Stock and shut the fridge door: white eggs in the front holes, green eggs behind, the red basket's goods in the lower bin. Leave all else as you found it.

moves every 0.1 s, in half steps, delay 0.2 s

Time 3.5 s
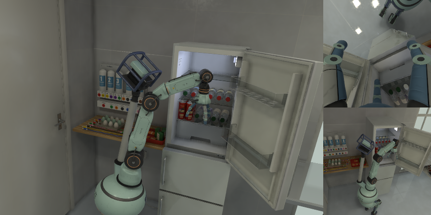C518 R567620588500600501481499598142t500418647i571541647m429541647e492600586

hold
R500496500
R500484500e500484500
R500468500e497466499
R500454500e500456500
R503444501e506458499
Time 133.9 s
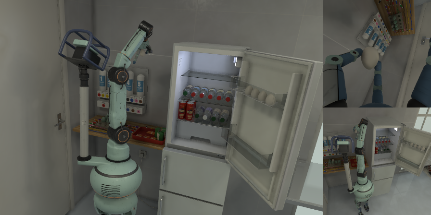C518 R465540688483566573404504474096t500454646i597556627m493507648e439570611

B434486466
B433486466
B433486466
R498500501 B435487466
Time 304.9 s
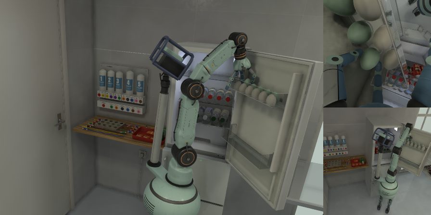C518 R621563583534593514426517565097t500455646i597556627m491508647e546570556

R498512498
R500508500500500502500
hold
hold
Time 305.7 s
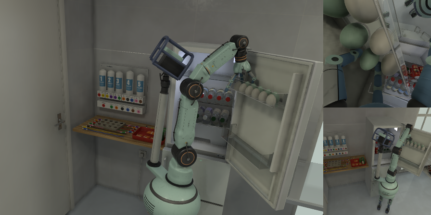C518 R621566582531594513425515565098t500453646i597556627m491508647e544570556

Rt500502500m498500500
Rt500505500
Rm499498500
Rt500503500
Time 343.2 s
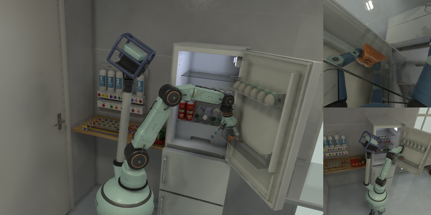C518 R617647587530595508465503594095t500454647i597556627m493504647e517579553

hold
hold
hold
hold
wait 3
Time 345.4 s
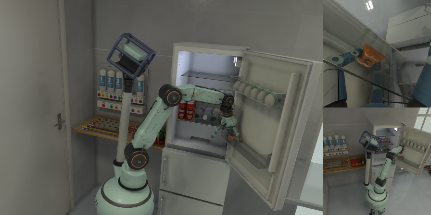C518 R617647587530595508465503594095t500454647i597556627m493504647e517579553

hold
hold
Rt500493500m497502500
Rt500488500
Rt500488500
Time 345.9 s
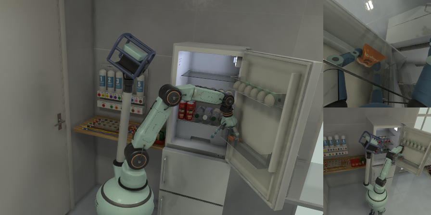C518 R617647587530595508465503594095t500454647i597556627m493504647e517579553

Rt500488499m497503500
Rt500488498m497505500
Rt500488498m497507501
R501506504498500500500m496509503
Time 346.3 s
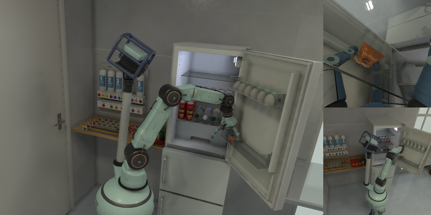C518 R617648587530595508465503593105t500440646i597556627m491503645e517580553

Rt500500501m497509503
Rt500505502m499509503
Rt500506502m500508503
Rt500504501m501506502
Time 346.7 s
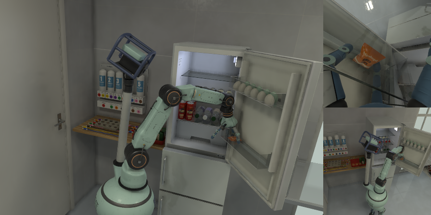C518 R618648587530595508465503594111t500432645i597556627m491505644e518580553

R499506506t500506501m501505502
Rt500507501m501503502
R499504504t500507500m497504504
R497494507500498498500m494504505
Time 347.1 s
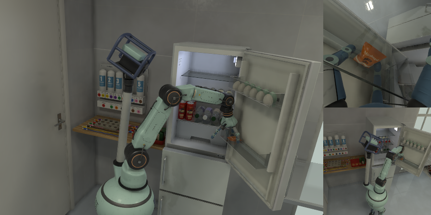C518 R618648587530595508465503594107t500437647i597556627m492506645e518580553

R498480511501498496500t500502500m491504506
R497456509502498489500t500497500m490504505
R495436507502498487500t500495500m493504501
R492428503500500488500m499501498
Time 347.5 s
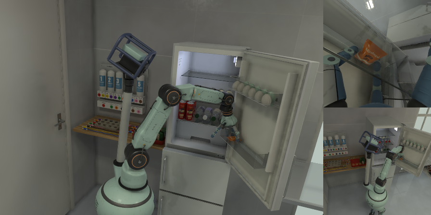C518 R618645588532594509465503593107t500443647i597556627m487507650e517579553

R494428499501500492500m503499497
R491430497503500493500m505498497
R485434496503500491500m504498498
R458454489503500491500
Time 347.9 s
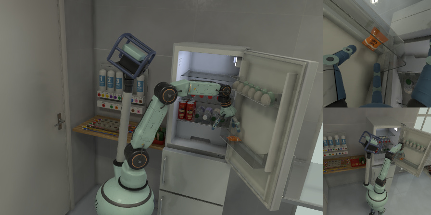C518 R616630588539591510464505593111t500438647i597556627m485508649e511577551

R430478482501500494500
R419494475501500494500
R423500477501500494500
R436500483501500496500
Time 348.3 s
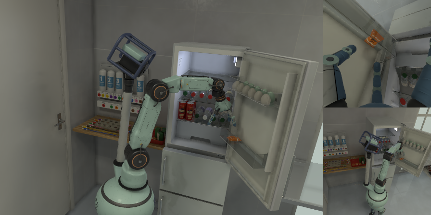C518 R604621585545588512465506593109t500438647i597556627m488507647e495571545

R453500488502500498500
R477502494
R493502497
hold
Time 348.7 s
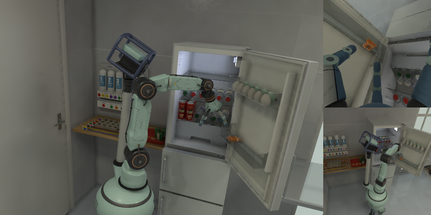C518 R593621581548587513465506594109t500438647i597556627m488507647e483570541

hold
hold
hold
hold
hold
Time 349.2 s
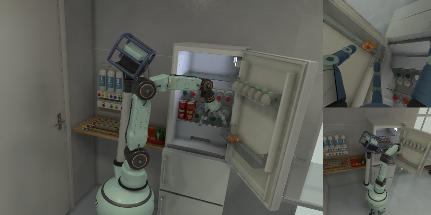C518 R593622581548587513465506594109t500438647i597556627m488507647e483570541

hold
Rt500493500m505497500
hold
hold
hold
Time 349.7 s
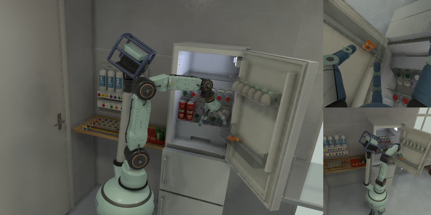C518 R593622581548587513465506594110t500437647i597556627m489506647e483570541

hold
hold
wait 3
B500500502
B498501509
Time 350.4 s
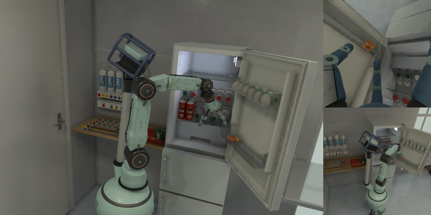C518 R593622581548587513465506594110t500432647i597556627m493504647e483570541

B497502520
B495503530
B494503540
B492504549
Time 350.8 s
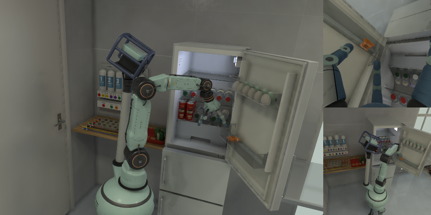C518 R592622585547587514462506593110t500432647i597556627m493504647e483570541

B491505558
B490505564
B489506570
B488506575
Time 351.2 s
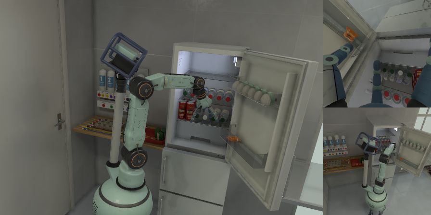C518 R581622601545587520450506586110t500432647i597556627m493504647e479570542

B487506578
B487506579
B487506580
B488506580
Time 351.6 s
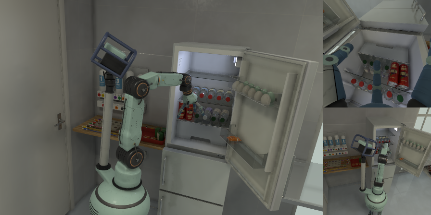C518 R559622623539587530432506573110t500432647i597556627m493504647e473570543

B488506577
B488506574
B489506569
B490505563
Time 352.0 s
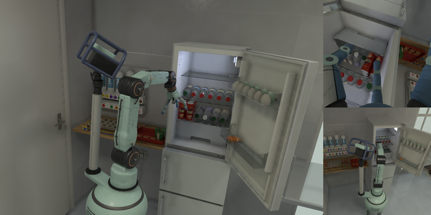C518 R528622641530587539415506553110t500432647i597556627m493504647e465570541

B491505556
B493504547
B494503538
B495502529
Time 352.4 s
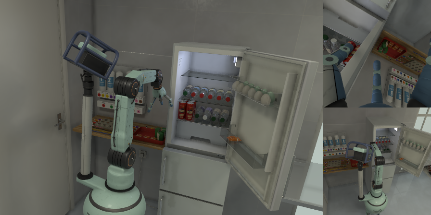C518 R506622648523587543408506538110t500432647i597556627m493504647e461570540

B497502518
B500501508
B507497509
B520492520
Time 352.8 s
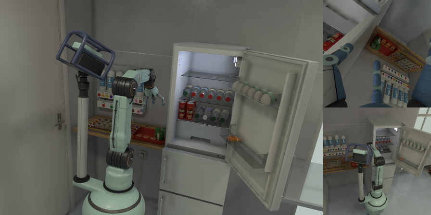C518 R494621651519587545405506529110t500432647i597556627m493504647e459570539

R507502504500500500500 B535487534
B546484545
R505504509 B552482551
B551483550
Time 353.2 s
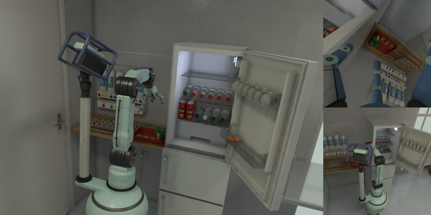C518 R492621658517587547403506524110t500432647i597556627m493504647e464570545

B544485544
B531489532
B516494517
hold
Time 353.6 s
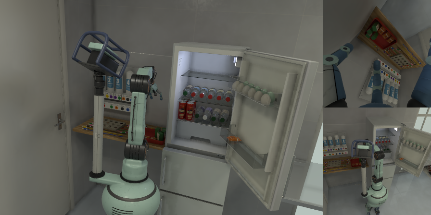C518 R489622681510587548401506509110t500432647i597556627m493504647e477570563

hold
hold
hold
hold
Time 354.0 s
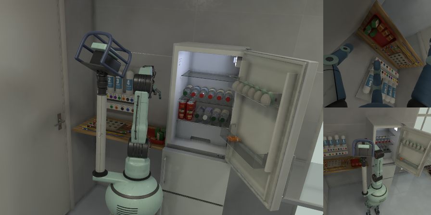C518 R487621684508587549400506506110t500432647i597556627m493504647e479570567

hold
hold
hold
hold
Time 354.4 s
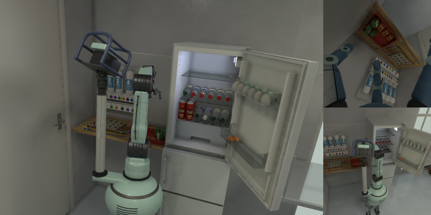C518 R488622684508587549400506506110t500432647i597556627m493504647e479570567

R499504503
R494524516497506502500
R488548532492512503500
R482570548489516505500
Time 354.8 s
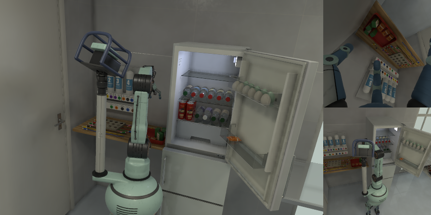C518 R488622684508587549400506506110t500432647i597556627m493504647e480570567

R480582557487518506500
R480588559486518507500
R477588559486518507500
R477586559487520506500
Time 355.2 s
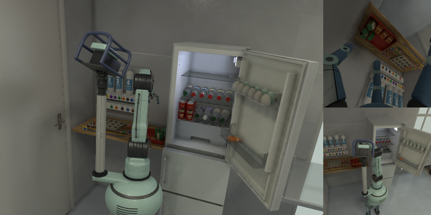C518 R484635693510591541402503517110t500432647i597556627m493504647e479572581

R477588559487520506500
R480590559487520506500
R480590559487520506500
R478590561488520508500
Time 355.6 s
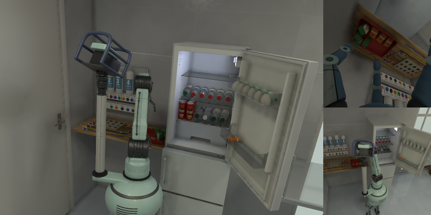C518 R479655706511595529405501531110t500432647i597556627m493504647e478579603

R478586558488518508500
R479584555487518506500
R480580552487518506500
R484564544492514506500
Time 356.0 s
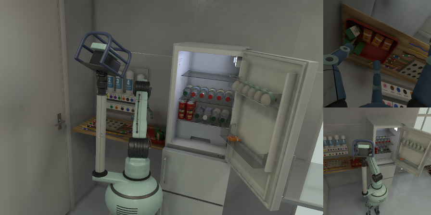C518 R474674718509598517411500545110t500432647i597556627m493504647e476593623

R490548531493510504500
R496524515
hold
R500498500
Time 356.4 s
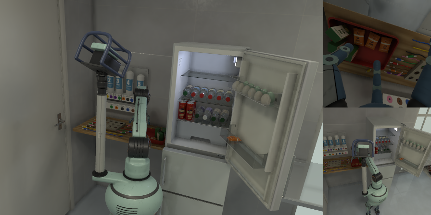C518 R471688727507599508416501554110t500432647i597556627m493504647e474608638

hold
R501504502t500498500
R504526509
R507550517
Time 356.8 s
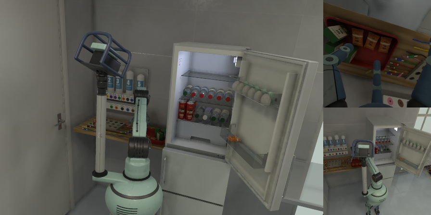C518 R470689728507599508416501554110t500432647i597556627m493504647e474609638

R508562519500502500500
R506566516
R503562508
R502558503
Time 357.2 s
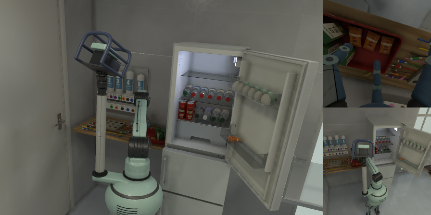C518 R472700731507599508417501555111t500430647i597556627m493504647e474617643

R501556502
R500558500
R500556500
R500550500
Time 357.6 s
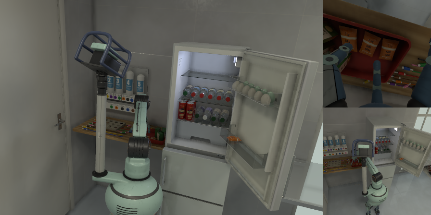C518 R472711732507599508417501555111t500430647i597556627m493504647e474621645

R500538500
R499528498
R502522499
R502518499
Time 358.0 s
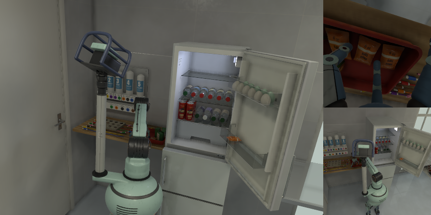C518 R472722732507599508417501555111t500430647i597556627m493504647e474626648

R502512499
hold
hold
Rt500512502m500501499
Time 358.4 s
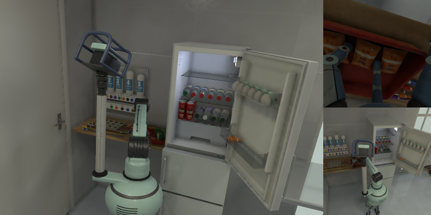C518 R472725732507599508417501555111t500430647i597556627m493504647e474627648

hold
Rt500513502m501501499
Rt500510501
Rt500513501m500500501
R498502501t500513501
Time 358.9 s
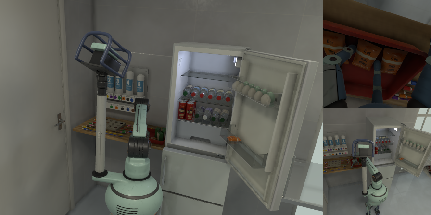C518 R473725732507599508417501555104t500440649i597556627m493505646e474627648

Rt500512500
Rm500498500
hold
hold
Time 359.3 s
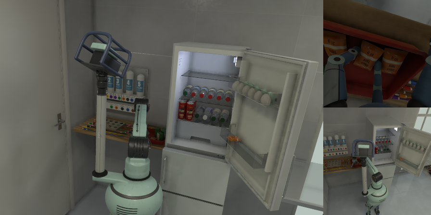C518 R473725732507599508417502555099t500449650i597556627m493506647e474627648

Rm501495499
Rm501494498
Rm502492497
R498498501m501495498
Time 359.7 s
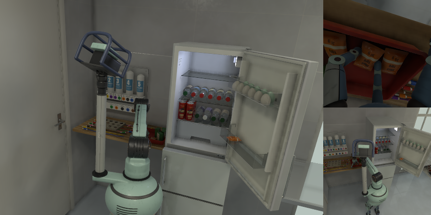C518 R473725732507599508417502555098t500451650i597556627m493505647e474627648

R498488501m501499500
R500472500m500501500
R500456500
R500438500
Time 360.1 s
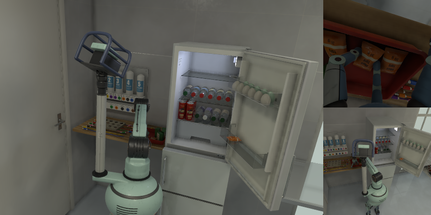C518 R472724732507599508417502555096t500452650i597556627m493504647e474627648

R502422499m501498499
R502408499
R502402496
R500402486503498501500
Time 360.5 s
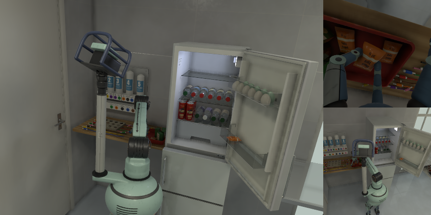C518 R472712732507599508417501555097t500453650i597556627m492506647e474620645

R500406468504494499500
R502414448508490497500
R502422431511488498500
R500430421511488498500
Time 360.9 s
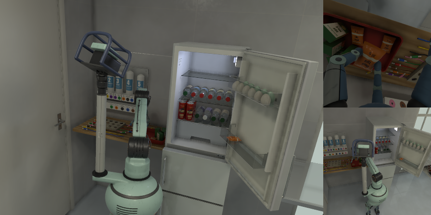C518 R473691729506599510415500553097t500453650i597556627m492507647e475608638

R499434416511486498500
R501434415511486498500
R504434416511486498500
R504436416511486498500
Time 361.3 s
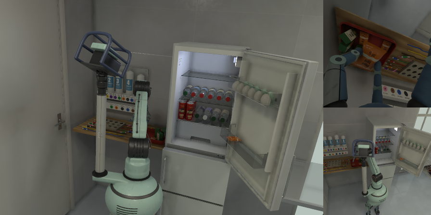C518 R473675712507598520411497545097t500453650i597556627m492507647e476588617

R501436415511486498500
R501434415511486498500
R501436415511486498500
R502436417512486497500
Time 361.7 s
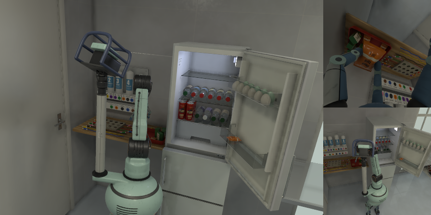C518 R474661694506595530406495535097t500453650i597556627m492507647e478575593

R502436417512486497500
R501434415511486498500
R502436417511486498500
R502436417512486499500
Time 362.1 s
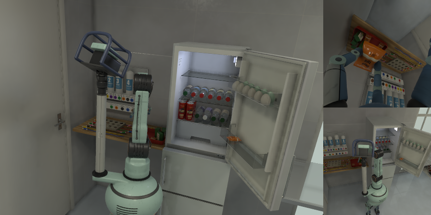C518 R474647676504592540403494524097t500453650i597556627m492507647e480570567

R501436415512486499500
R503436414511486498500
R502436417511486498500
R503436418511488498500
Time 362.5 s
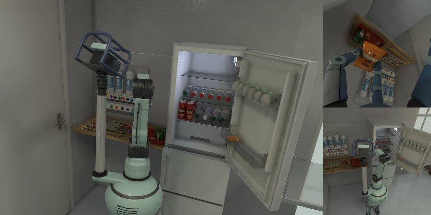C518 R474633658500587549401493513097t500453650i597556627m492507647e482572541

R503440421511488498500
R502450434509488499500
R500460450506492498500
R500476471503496498500
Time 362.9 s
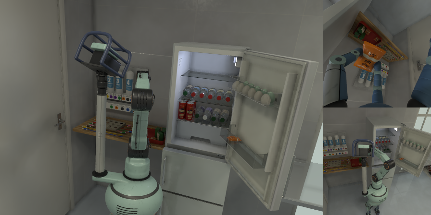C518 R475619640497582557400494503097t500453650i597556627m492507647e483580519

R501490490
hold
hold
R500500500
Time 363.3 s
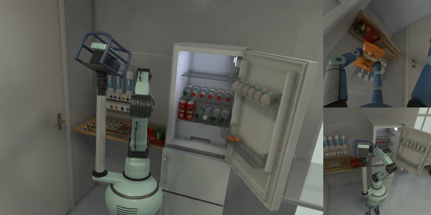C518 R475613633495580559400495498097t500453650i597556627m492507647e483584512

hold
B500500499
B500500495
B499500487
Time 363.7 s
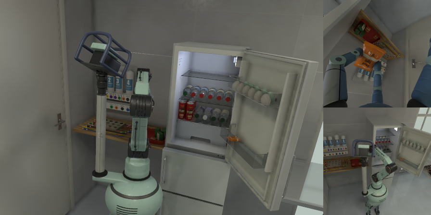C518 R475613633495580559400495498097t500453650i597556627m492507647e482584512

B499500478
B499499470
B499499462
B499499455
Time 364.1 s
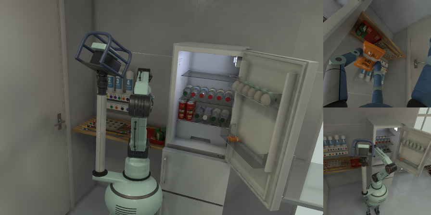C518 R478613633497581559400495502097t500453650i597556627m492507647e481584512

B498499448
B498499442
B498499436
B498498431
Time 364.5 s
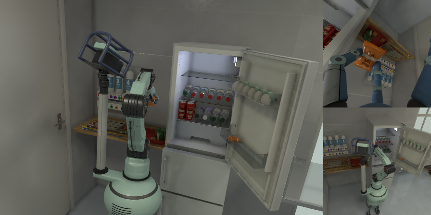C518 R487613632505581559401495515097t500453650i597556627m492507647e474584511

B497498426
B497498422
B497499421
B497499418
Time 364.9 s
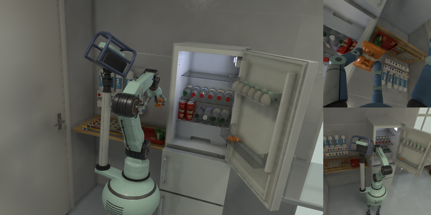C518 R501613628517581557406495535097t500453650i597556627m492507647e464584512

B497499416
B497498417
B497498417
B497498419
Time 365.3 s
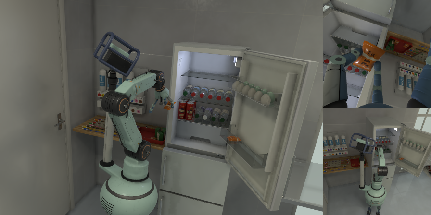C518 R516613619530580551418495557097t500453650i597556627m492507647e452584516

B498499422
B498499423
B498499428
B497498433
